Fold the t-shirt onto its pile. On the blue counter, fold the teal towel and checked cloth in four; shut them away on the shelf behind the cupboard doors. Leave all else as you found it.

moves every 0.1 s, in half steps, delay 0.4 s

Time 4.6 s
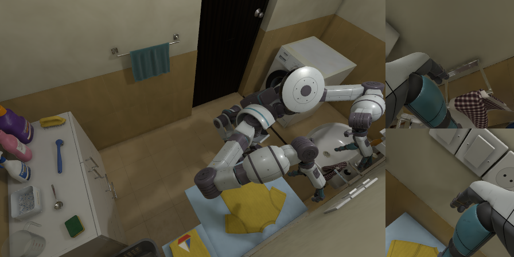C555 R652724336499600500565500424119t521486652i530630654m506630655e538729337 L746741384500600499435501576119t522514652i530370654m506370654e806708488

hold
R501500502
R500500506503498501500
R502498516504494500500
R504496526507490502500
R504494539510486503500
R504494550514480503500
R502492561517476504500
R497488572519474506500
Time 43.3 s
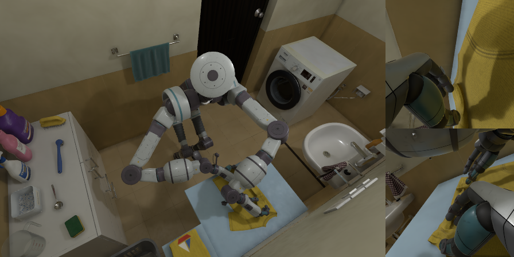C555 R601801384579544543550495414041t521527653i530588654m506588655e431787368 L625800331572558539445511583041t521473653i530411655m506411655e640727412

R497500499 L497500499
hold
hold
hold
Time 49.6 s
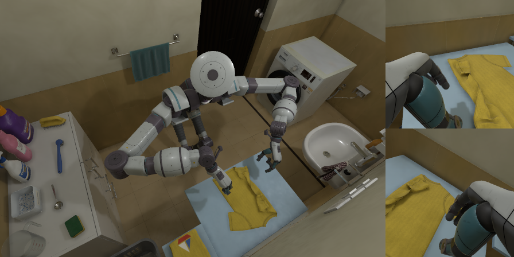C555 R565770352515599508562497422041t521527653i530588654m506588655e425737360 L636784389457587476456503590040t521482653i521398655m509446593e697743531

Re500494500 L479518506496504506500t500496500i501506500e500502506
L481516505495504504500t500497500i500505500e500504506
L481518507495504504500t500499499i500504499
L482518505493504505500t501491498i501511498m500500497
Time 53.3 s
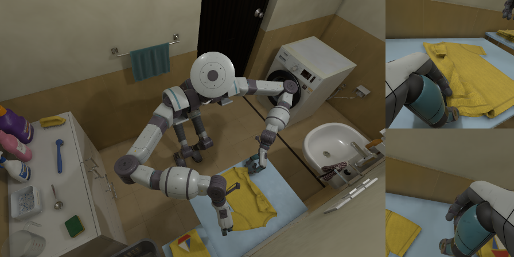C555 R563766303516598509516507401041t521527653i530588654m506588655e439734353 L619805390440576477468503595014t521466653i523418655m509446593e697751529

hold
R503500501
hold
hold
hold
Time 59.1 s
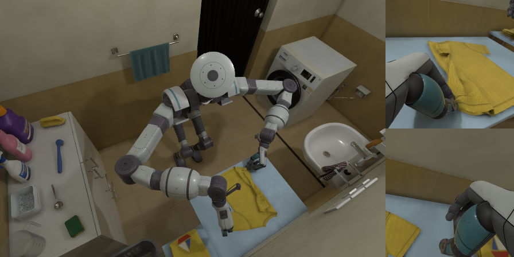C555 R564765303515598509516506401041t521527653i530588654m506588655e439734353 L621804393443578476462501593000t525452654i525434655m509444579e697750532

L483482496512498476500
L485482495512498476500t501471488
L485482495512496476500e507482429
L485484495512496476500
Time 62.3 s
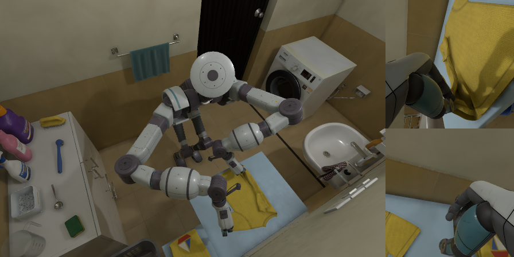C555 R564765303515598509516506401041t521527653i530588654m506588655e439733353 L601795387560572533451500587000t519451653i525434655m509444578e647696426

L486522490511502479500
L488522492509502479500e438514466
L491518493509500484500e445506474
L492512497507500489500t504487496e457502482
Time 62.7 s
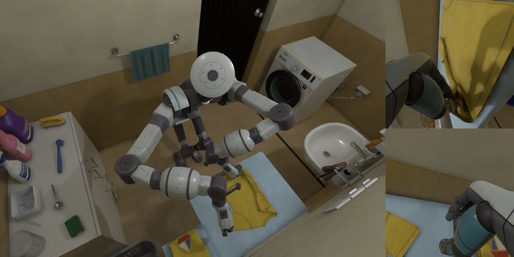C555 R564765303515598509516506401041t521527653i530588654m506588655e439733353 L598798385571559540451500587000t520451653i527435655m509444578e634697416

L497506497502500495500m500500501e477500491
hold
L500500500500500500500
L501500502
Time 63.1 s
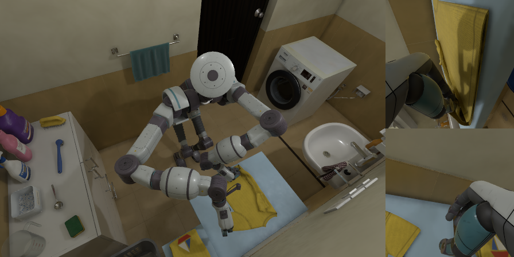C555 R564765303515598509516506401041t521527653i530588654m506588655e439733353 L596802383578545543451500587000t518451653i525434656m509444578e622701409

hold
hold
L495500504
L490502508
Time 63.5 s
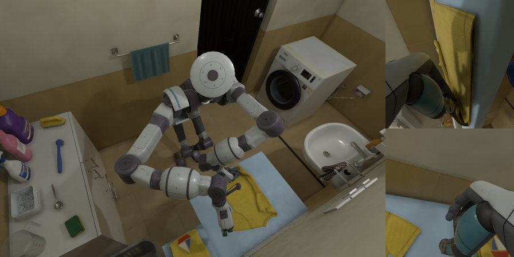C555 R564765303515598509516506401041t521527653i530588654m506588655e439733353 L595803383579542544451500587000t518451653i525434656m509444579e619701408

L489504511e488500496
L488504509e486494497
hold
L496500501
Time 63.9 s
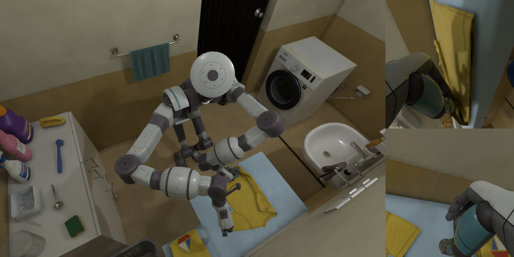C555 R564765303515598509516506401041t521527653i530588654m506588655e439733353 L595803384579542544452500587000t518451653i525434656m509444579e619701408

L501500502
hold
hold
hold
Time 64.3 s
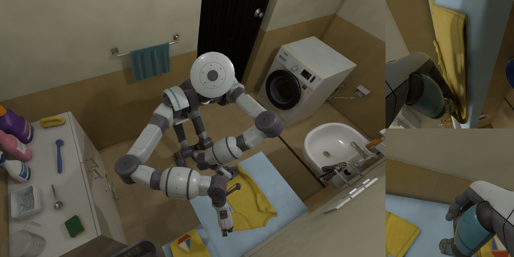C555 R564765303515598509516506401041t521527653i530588654m506588655e439733353 L593803385579542544452500588000t518451653i525434656m509444579e616701407

L497498499
L497498497t504492497i502511496m500501502
L495498498t503504499i499497499m500501507
L495498498t503514500i498484500m500501512
L495498498t503516500i497483499m500500511
L495498498t501513501m500500507
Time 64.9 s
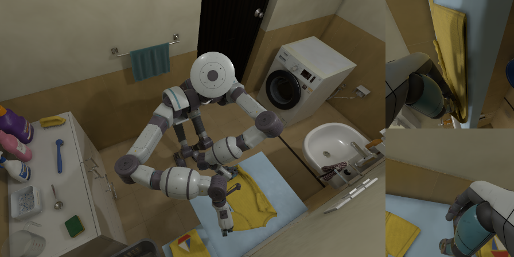C555 R564765303515598509516506401041t521527653i530588654m506588655e439733353 L593803385579542544452500587000t518451653i525434656m509444579e616701407

Lt500506500i499495499
L497500499t500501500i500499500m500500501
L497500499m500500501
hold
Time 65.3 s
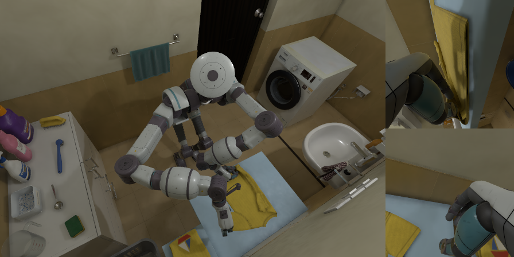C555 R564765303515598509516506401041t521527653i530588654m506588655e439733353 L592803385579542544452500587007t521461653i523422655m509446590e616700407

hold
hold
L493490494497500503500
L483478489495500508500
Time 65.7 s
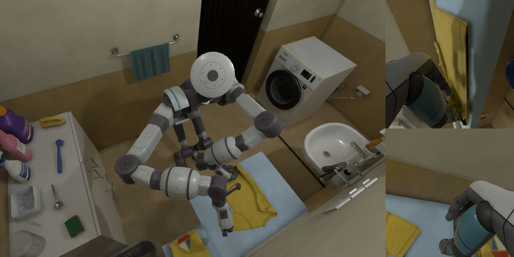C555 R564765303515598509516506401041t521527653i530588654m506588655e439733353 L591803384579542544452500587015t521466653i523417655m509445592e615701406

L474466482492500514500e519486512
L469460480492500518500e529488515
L466456477489500521500e536492516
L467456476487500522500
L470460477487500522500e516468520
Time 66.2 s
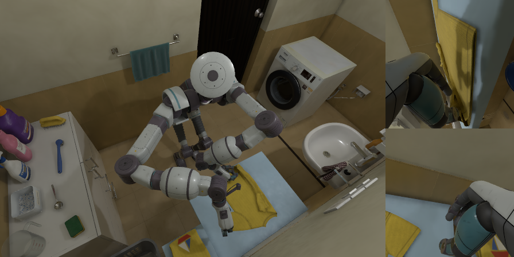C555 R564765303515598509516506401041t521527653i530588654m506588655e439733353 L590801383578545543452500587015t521466653i523417655m509446593e616699407

L473462478487500522500e503446525
L471464479488500524500e507452525
L473466480488500524500
L478468481489500521500
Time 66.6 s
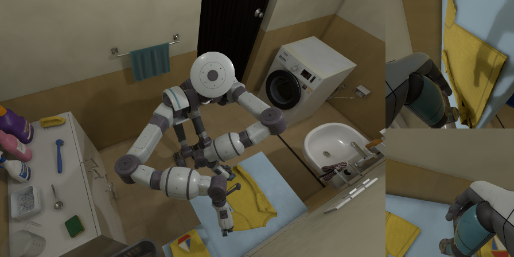C555 R564765303515598509516506401041t521527653i530588654m506588655e439733353 L583792378571559539452500588015t521466653i523417655m509446593e622697410

L480472482488500519500
L481476484491500516500
L485482489494500513500
L492490495497500508500
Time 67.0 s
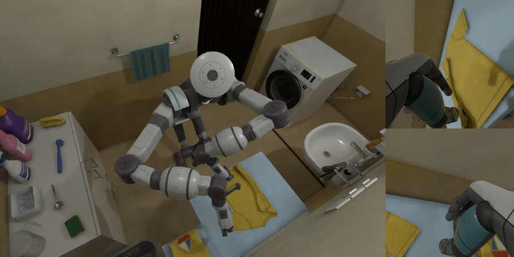C555 R563765303516598509516506401041t521527653i530588654m506588655e439733353 L576785374560573533452500588015t521466653i523417655m509446593e624689415

hold
hold
hold
hold
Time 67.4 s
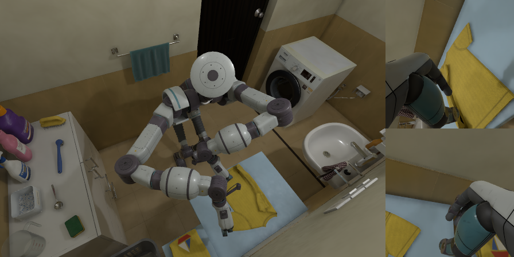C555 R564765303515598509516506401041t521527653i530588654m506588655e439733353 L572781370551581528452500588015t521466653i523417655m509446593e628688418

Rt500499501i500502501m500499499
Rt500491502i498512503m500489493
Rt500478502i496524502m501476475
Rt500466499i493535498m502468453
Rt501471498i494526497m502477453
Rt500479497i495517496m501491469
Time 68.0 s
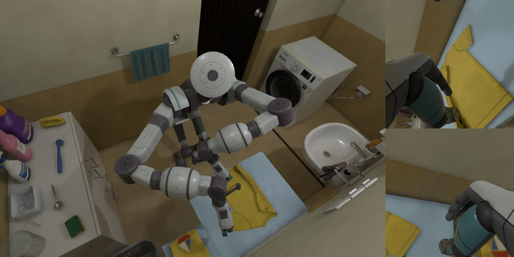C555 R564765303515598509516506401041t521527653i530589655m506588654e439733353 L572780370550582527452500588015t521466653i523417655m509445593e629688418

Rt500490498m501500484
Rm501500491
hold
R502502499499500498500t500503501i500497501 L499502498
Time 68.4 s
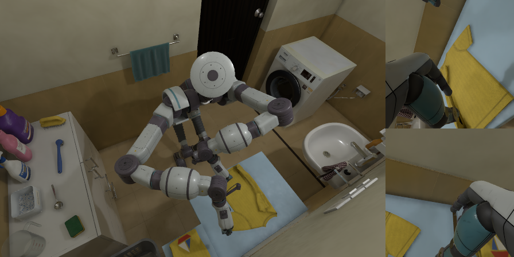C555 R564765303515598509516506401072t521496654i524623655m508555611e439733353 L572780370550582527452500588015t521466653i523417655m509446593e629688418

R503506501t500507501i500493501 L497504499
R505512502500498494500t500510501i500490501 L493506498500502500500
R506514504501496491500t500511501i500490501 L490508497
R508518503500496489500t500511500i500490500 L487510494498502501500
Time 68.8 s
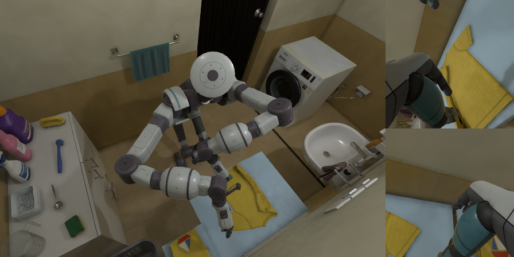C555 R564765303515598509516506401084t521487652i521629653m509554593e439733353 L572780370550582527452500588015t521466653i523417655m509445593e629688418

R508520503501496487500t500511500i500490500 L487512494
R510522503501496487500t500510500i500489500 L487512494498502501500
R510520505501496487500t500510500i500489500 L487512494
R511522507501496487500t500510500i500489500 L485512495499502503500
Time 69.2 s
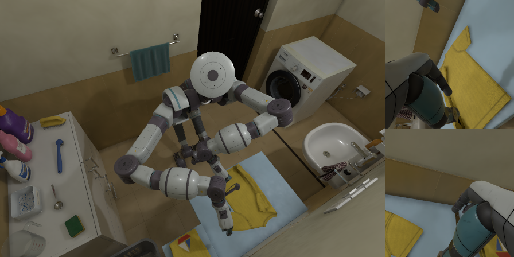C555 R565767303519598509517505402069t522497653i521618654m509554593e438734353 L571781370550582527453500588015t521466653i523417655m509445593e628689417

R510522505501496487500t500509500i500489500 L488512496
R510522503499496487500t500509500i501489500 L488512496498502501500e487500494
R510522503499494487500t500509500i501489500 L487514494498502501500
R508522505501494487500t500509500i501489500 L485514495
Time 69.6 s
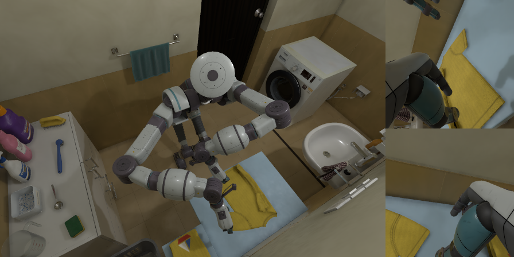C555 R567771304527596510521505402050t522509654i521605655m509554593e435738354 L568784368550583525453501588015t521466653i523417655m509446593e626690415

R510522505501496487500t500509500i501494500 L488514496498502501500
R510522505501496487500t500510500i500495500 L490514495
R510522505501496487500t500501500 L490514495
R510522505501496487500t500508498i501488498m500500498e486508508 L490516495499500503500
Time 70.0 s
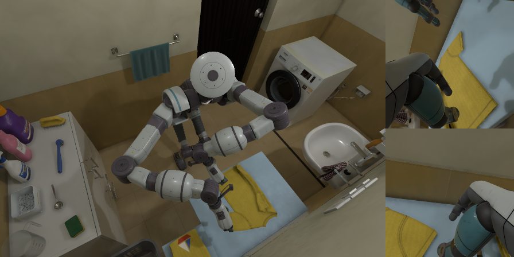C555 R570775305535593512524503403032t522520654i522592655m509554593e432742356 L565786367550583524454501589015t521466653i523417655m509445593e624691414

R510524505501496487500t500501499i500498500m500500501e488510507 L490516497499502503500e503526490
R512524504499496487500t500503500i500499500m500500501 L490516497e507532489
R513526506499494487500t501510498i501493498m500500499 L490516497e506538487
R513530506501494487500t500499501i500502501m500501500 L490518497498502501500e506542487
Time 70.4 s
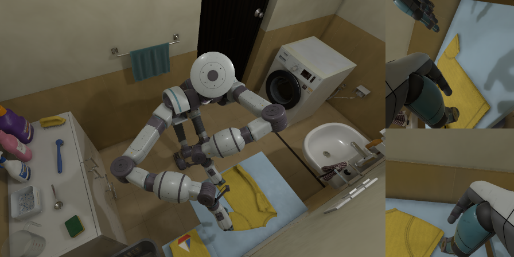C555 R572780306543589514528502404019t522530654i523584655m509554593e430746357 L563789366550584523455502589015t521466653i523417655m509445593e621693412

R513534506501496487500t500499500i500501500 L490516497e507538489
R513536506500498489500t499496501i499506501 L492516497e505536490
R514536508501498491500 L495518498e507538491
R513538506500498494500 L498520501e503532492
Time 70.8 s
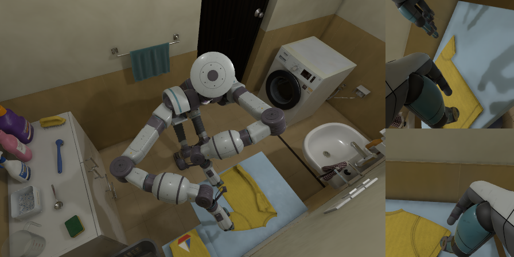C555 R575784308550585516531499405013t522534653i523580654m509554593e428748358 L561793365549584522456502590015t521466653i523417655m509445593e622699410

R515536505 L498520501e502520495
R513534506 L500518500
R511532507 L501518502
R510528505 L501514502
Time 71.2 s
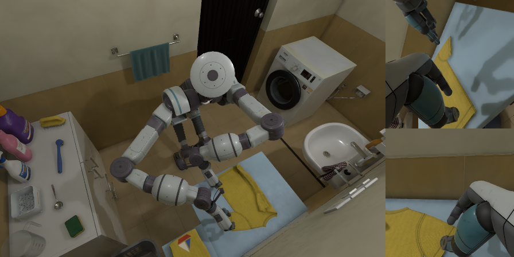C555 R578791309556581518533498406014t521533653i523581654m509555593e427752359 L559796365549585521457503590015t521466653i523417655m509445593e623707407

R508524503 L498512501e505522496
R504514500 Le509528496
L502504499
R501504502
